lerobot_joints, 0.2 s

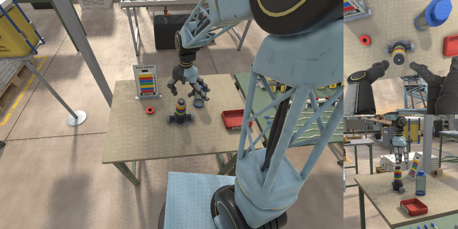R joints -25 16 -5 117 2 48 113, 569 189 240, 0 0 -100, -8 -100 0, 54, tips 0 -43 176, 30 125 157, 0 34 178, -30 121 160. Torso joints 487. Camera 12 209 828, 58 4 -82, 7 -100 0
{"j1.pos": -25.1, "j2.pos": 15.6, "j3.pos": -5.4, "j4.pos": 117.0, "j5.pos": 1.8, "j6.pos": 47.8, "j7.pos": 113.1, "grip.pos": 35, "thumb_x.pos": 0.0, "thumb_y.pos": -43.0, "thumb_z.pos": 175.9, "index_x.pos": 30.3, "index_y.pos": 124.7, "index_z.pos": 156.8, "middle_x.pos": 0.0, "middle_y.pos": 34.3, "middle_z.pos": 177.9, "ring_x.pos": -30.3, "ring_y.pos": 121.1, "ring_z.pos": 160.2, "t1.pos": 486.9}

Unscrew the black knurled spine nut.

{"j1.pos": -27.5, "j2.pos": 16.5, "j3.pos": -7.3, "j4.pos": 118.2, "j5.pos": 2.8, "j6.pos": 45.8, "j7.pos": 133.8, "grip.pos": 33, "thumb_x.pos": 0.0, "thumb_y.pos": -39.8, "thumb_z.pos": 175.4, "index_x.pos": 30.3, "index_y.pos": 124.8, "index_z.pos": 157.8, "middle_x.pos": 0.0, "middle_y.pos": 34.6, "middle_z.pos": 178.2, "ring_x.pos": -30.3, "ring_y.pos": 124.6, "ring_z.pos": 157.2, "t1.pos": 486.6}
